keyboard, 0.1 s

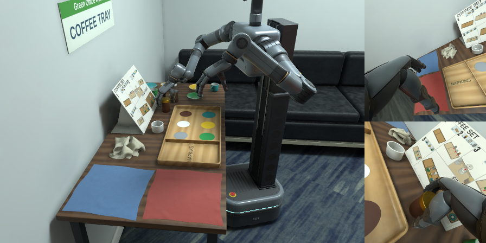R -117 807 1694, 0 100 0, -88 0 -47, 79, tips 17 -1 124, 28 95 125, 6 95 125, -13 40 67. L 116 487 1133, 0 100 0, 98 0 20, 96, tips 17 13 122, 29 -106 123, 6 -107 125, -18 -107 121. Base. Camera 868, -1 49 87, 100 2 0

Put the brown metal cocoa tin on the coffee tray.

R> x6 thumb 0 4 0 index 0 -4 0 middle 0 -4 0
